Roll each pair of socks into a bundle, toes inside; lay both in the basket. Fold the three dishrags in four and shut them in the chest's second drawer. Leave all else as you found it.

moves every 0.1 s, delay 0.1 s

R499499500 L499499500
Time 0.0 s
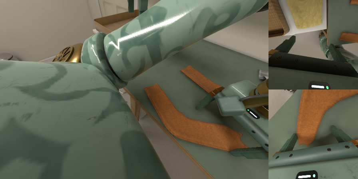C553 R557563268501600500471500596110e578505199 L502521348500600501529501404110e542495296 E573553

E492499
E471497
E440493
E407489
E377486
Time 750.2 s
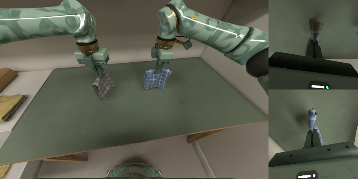C550 R531570341500600500507500400004e590528301 L461569331500600500599500488003e400514292 E500550

R503498493500482500500 L501497498501508500500
R504498493500482500500 L502498498501508499500
R504498493500483500500 L502498498500509500500
R503498493500483500500 L501498498500509500500
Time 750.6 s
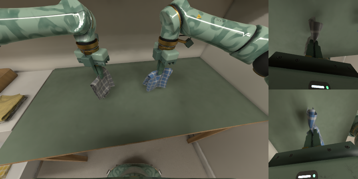C550 R533570338500600500532500405004e592527300 L462569331500600501597500477003e399515292 E500550

R503497493500482500500 L501498498500508500500
R504497493500483500500 L501498498500508500500
R504498494500483500500 L501498498500508500500
R504498494500483500500 L501498498500508500500
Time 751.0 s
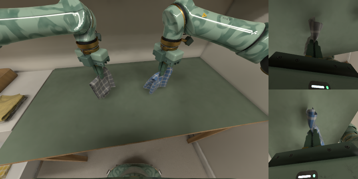C550 R534569336500600500555500416004e595525298 L462568330500600500594500465003e400515293 E500550

R503498493500483500500 L501498498500508500500
R503497493500482500500 L502497498500508500500
R503498493500482500500 L502497498500509500500
R503498493500483500500 L501498498500509500500
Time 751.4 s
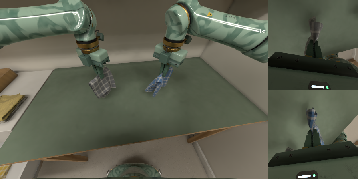C550 R535568333500600500574500433004e597523297 L463567330500600500589500454003e400516293 E500550

R504498494500483500500 L501498498500508500500
R504497494500482500500 L501498498500508500500
R504498493500482500500 L502498498500508500500
R503498493500483500500 L501498498500508500500
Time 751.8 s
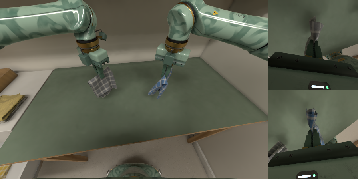C550 R537568331500600500589500454004e599522295 L463567329500600500583500444003e400516293 E500550

R503498494500484500500 L501498498500508500500
R502498496500490500500
R501499498500496500500 L500499499500502500500
hold
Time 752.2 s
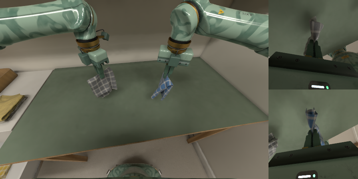C550 R538567329500600500596500473004e601521294 L464566329500600500577500436003e400517293 E500550

hold
hold
hold
hold
